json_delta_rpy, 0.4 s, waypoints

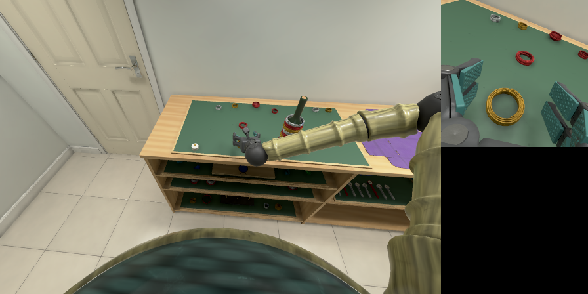R 749 -65 85, 88 14 -46, 15 -99 0, 90. Base. Camera 129 6 687, 67 6 -74, 8 -100 0

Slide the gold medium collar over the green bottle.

{"arm": {"position": {"x": 20.8, "y": 2.5, "z": -41.4}}}
